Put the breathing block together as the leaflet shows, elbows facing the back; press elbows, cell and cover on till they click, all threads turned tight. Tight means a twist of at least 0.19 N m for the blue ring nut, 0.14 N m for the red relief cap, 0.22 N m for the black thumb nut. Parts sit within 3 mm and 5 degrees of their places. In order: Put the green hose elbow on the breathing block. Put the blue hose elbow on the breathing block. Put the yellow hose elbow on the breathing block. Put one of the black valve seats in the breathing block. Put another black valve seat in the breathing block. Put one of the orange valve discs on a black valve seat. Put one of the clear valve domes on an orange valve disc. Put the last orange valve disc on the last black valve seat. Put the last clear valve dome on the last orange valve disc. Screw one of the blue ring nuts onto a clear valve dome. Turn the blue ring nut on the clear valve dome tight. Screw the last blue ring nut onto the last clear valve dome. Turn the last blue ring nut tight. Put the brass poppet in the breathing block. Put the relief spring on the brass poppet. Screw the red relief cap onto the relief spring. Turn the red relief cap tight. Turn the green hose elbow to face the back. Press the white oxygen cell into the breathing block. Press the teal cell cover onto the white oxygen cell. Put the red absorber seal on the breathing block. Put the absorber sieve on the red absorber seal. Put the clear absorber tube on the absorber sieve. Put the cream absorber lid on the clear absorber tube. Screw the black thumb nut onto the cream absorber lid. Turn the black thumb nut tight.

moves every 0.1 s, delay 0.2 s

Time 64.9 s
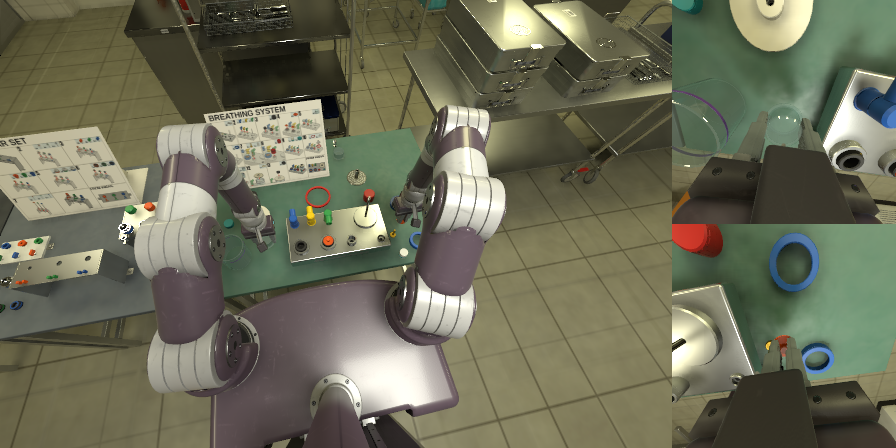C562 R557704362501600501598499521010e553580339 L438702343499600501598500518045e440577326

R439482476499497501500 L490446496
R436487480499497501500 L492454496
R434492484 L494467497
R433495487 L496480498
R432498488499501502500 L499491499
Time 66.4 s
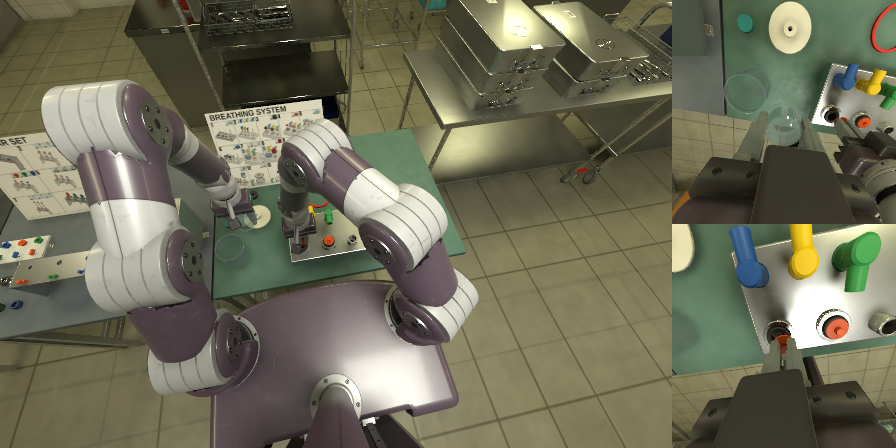C562 R473695338500600500598500519010e493573318 L433668341500600500598500519045e439549308

R500500499500500500500
hold
R500499499
hold
hold
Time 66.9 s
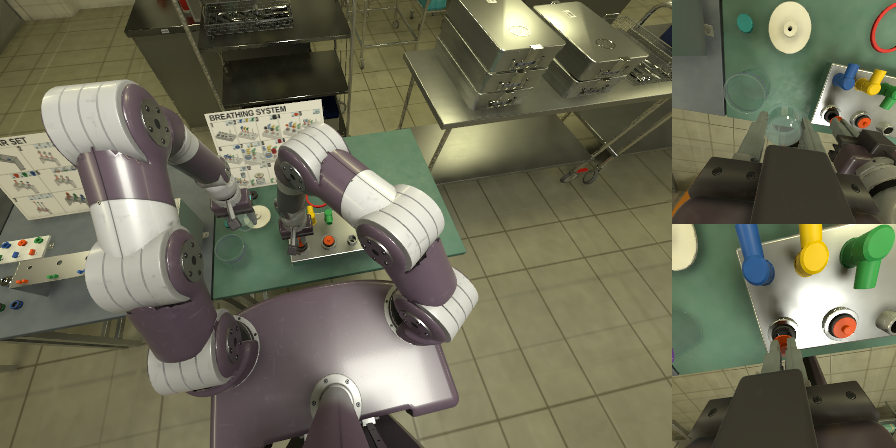C562 R471695337500600500598500519010e492574318 L433668341500600500598500519045e438549308

hold
hold
hold
R502499500
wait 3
R502504499
R502508499
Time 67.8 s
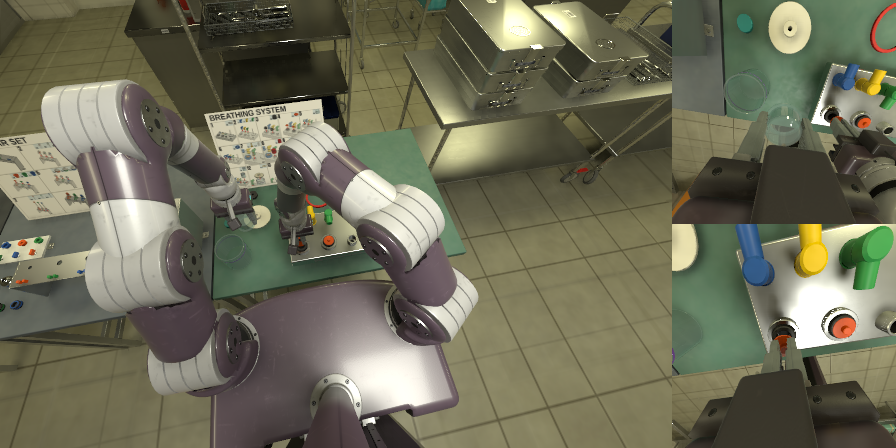C562 R471695338500600500598500519010e492574318 L433668341500600500598500519045e438549308

R501510499
R501511498
R501510498
R501508499
hold
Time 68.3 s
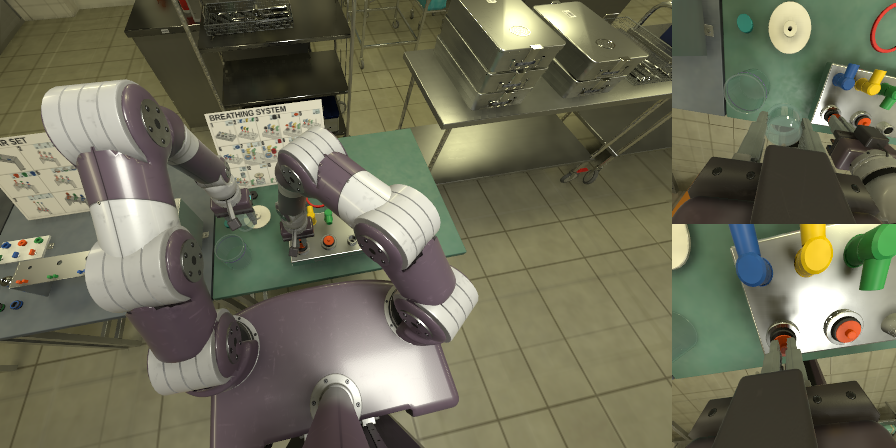C562 R471700337500600500598500519010e491577319 L433668341500600500598500519045e438549308

hold
hold
R501499499500500500540
R501499499500501500540
R501499499500500500540
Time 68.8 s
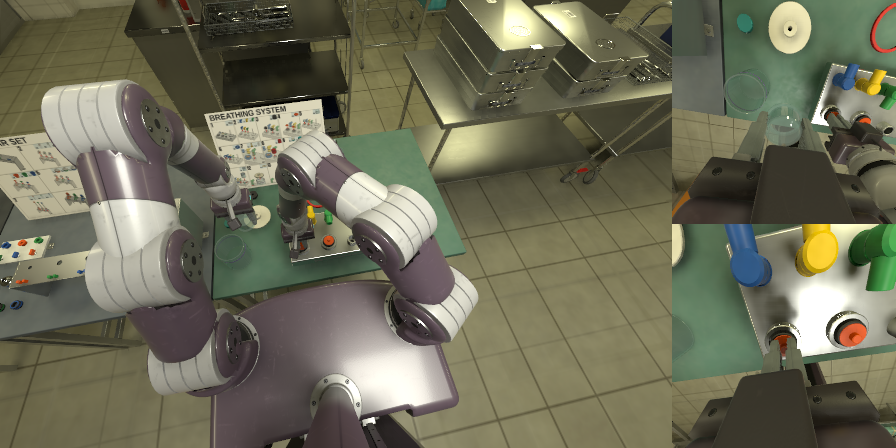C562 R471702337500600500598500519010e490579320 L433668341500600500598500519045e438549308

R501499500500500500518
R501494500
R501488499
R504482501
R510481504
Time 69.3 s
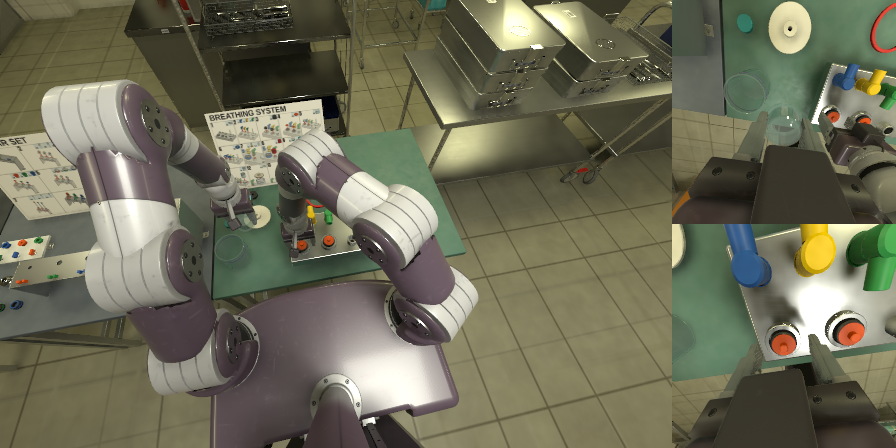C562 R472700337500600500598500519067e491579319 L433668341501600500598500519045e438549308

R521484511
R532489517 L501499499
R542490523500500499500
R548489526
R546489525
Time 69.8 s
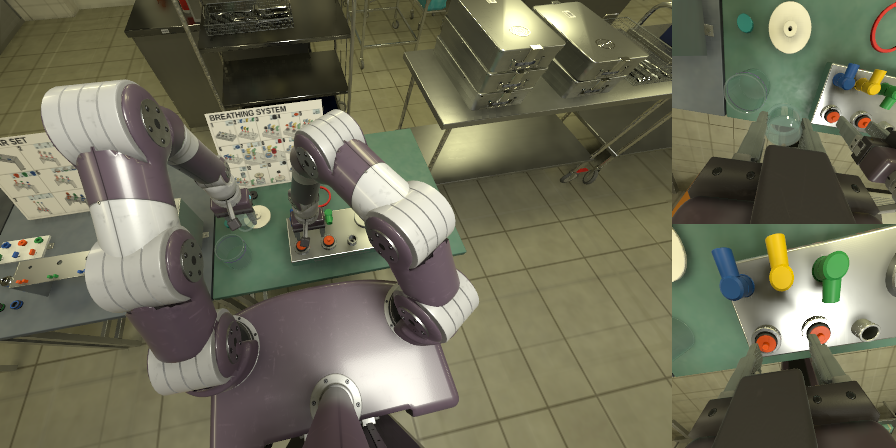C562 R482693343499600500598501519067e498571321 L433668341501600500598499519045e438549308

R539491520
R527494514
R516496508
R508498504
hold
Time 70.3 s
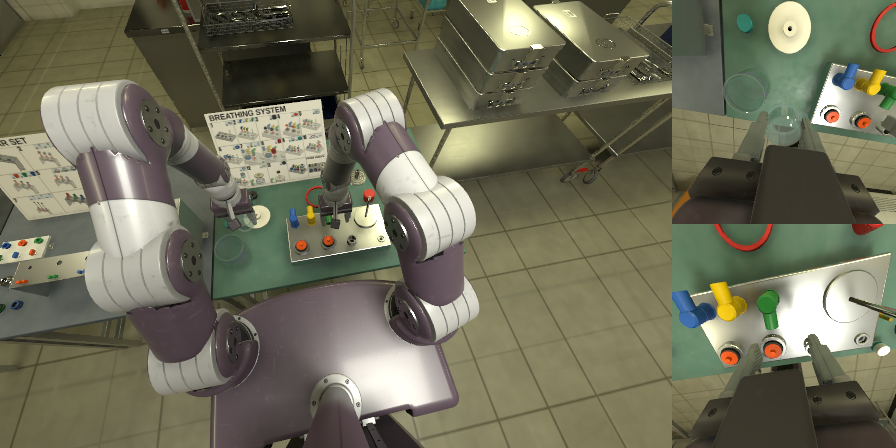C562 R500688353500600499598501519067e512567328 L433668341500600500598500519045e438549307

hold
R500499499
hold
hold
B502500500
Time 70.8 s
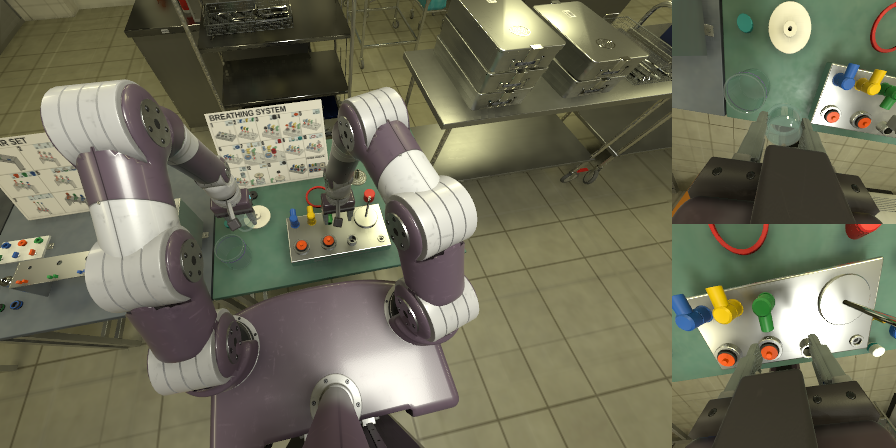C562 R502688354500600500598500519067e514567329 L433668341500600500598500519045e438549307

B510500500
B521500500
B533500499
B542500499
B550500499
B555500499
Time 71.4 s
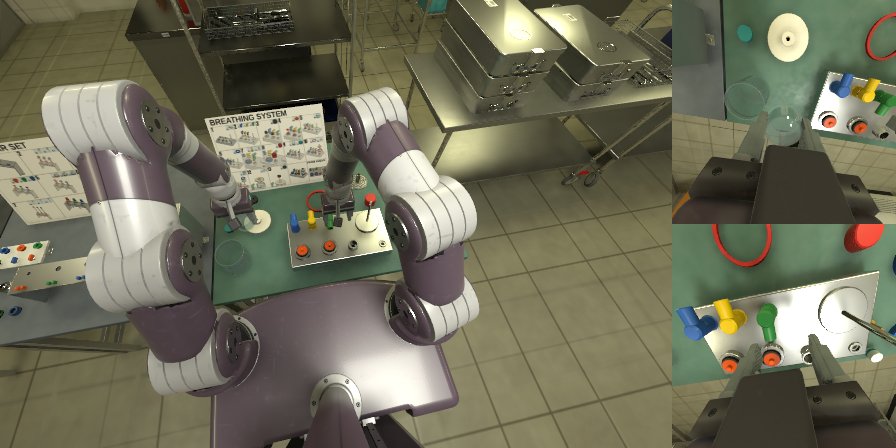C561 R501688356500600500598500519067e513567331 L432667342500600501598500519045e438549310

B558500499
B558501499
B557501499
B554500499
B547500499
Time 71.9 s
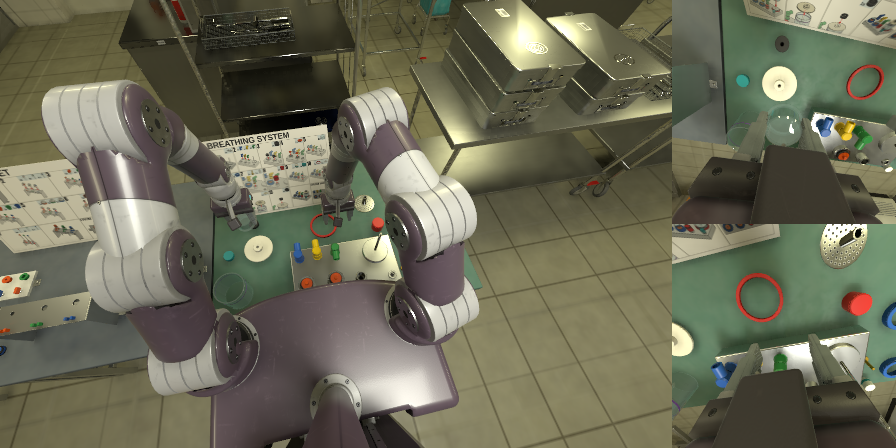C562 R501688354500600500598500519067e514567328 L433668341500600500598500519045e438549307

B539500499
B529500500
B518500500
B507500500
hold
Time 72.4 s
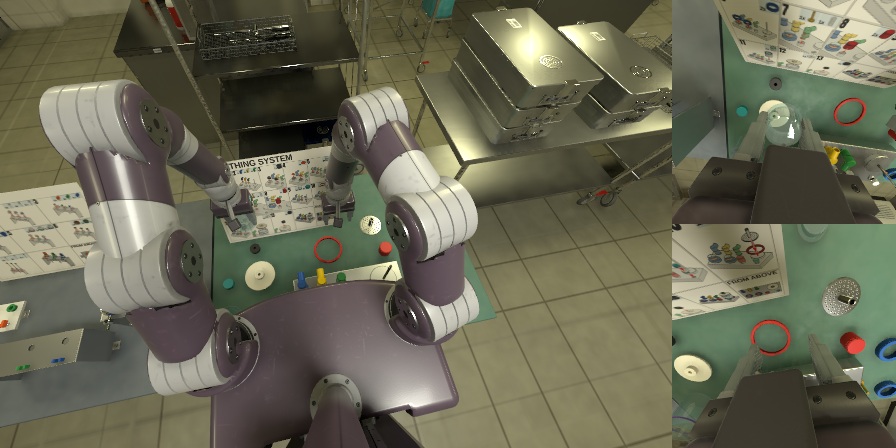C562 R502688353500600500598500519067e514566327 L433668340500600500598500519045e439549305

hold
hold
hold
hold
hold
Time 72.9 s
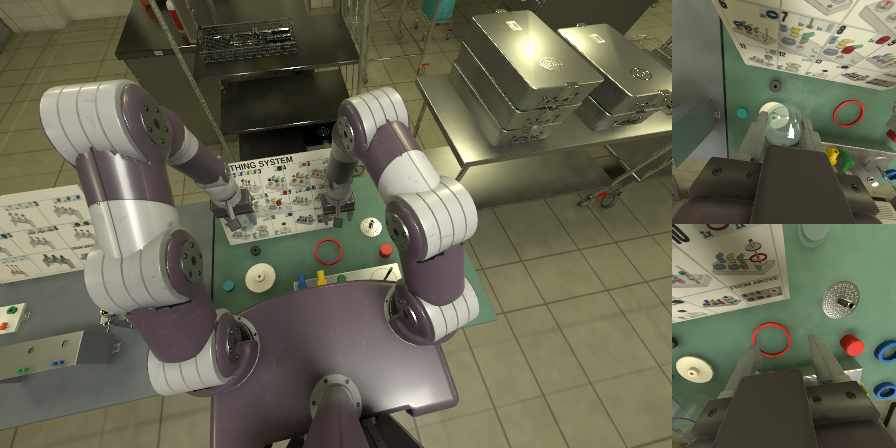C562 R501688354500600500598500519067e513567329 L433668341500600500598500519045e438549308

hold
R501499499
R503501504500496500500
R506503510500491500500
R512507520500483500500
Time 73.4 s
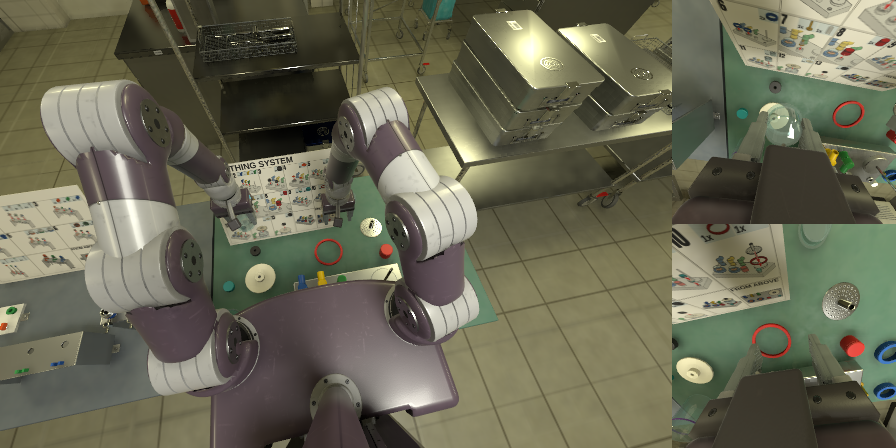C562 R502688354500600500598500519067e514567329 L433668341500600500598500519045e438549308

R518510529500475500500
R523513538501468500500
R525515544501463500500
R524517548501462500500
R520518548501465499500
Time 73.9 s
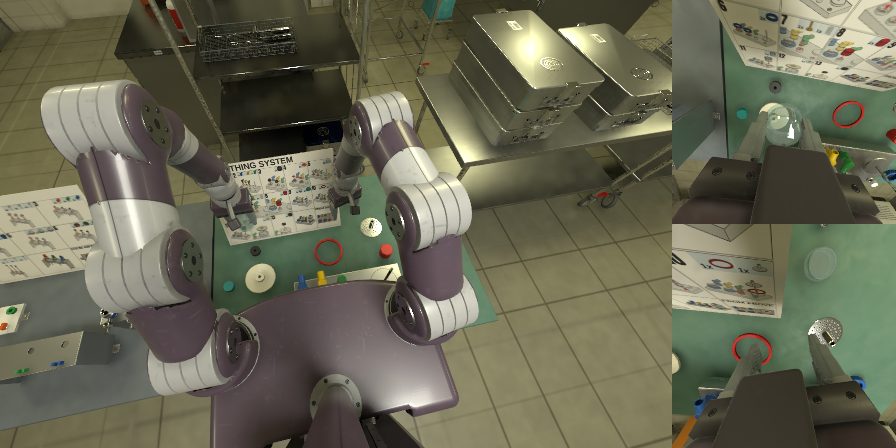C562 R508693367500600499585501553067e519574336 L433668341500600500598500519045e438549307

R511516542502471499500
R502513533502478500500
R498509522502484500500
R497506513501490500500
R497503508501494500500
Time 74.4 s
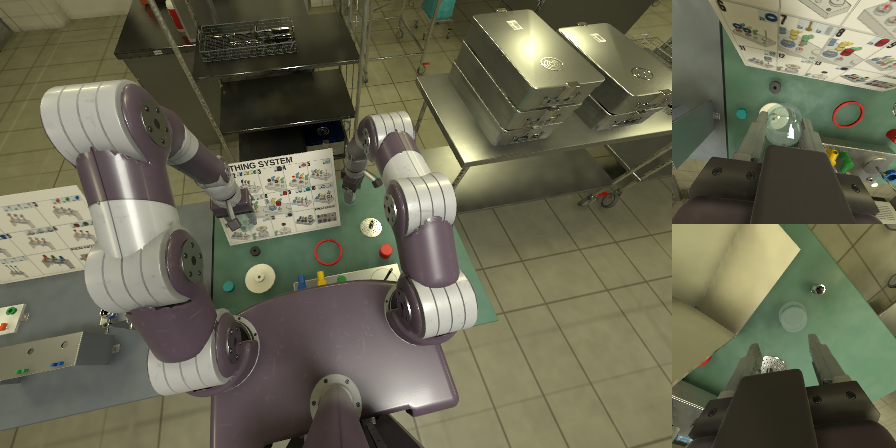C562 R516702389500600499543501590067e525591346 L433668341500600500598500519045e438549307

R498501504501497500500
R499500501501498500500
hold
hold
hold
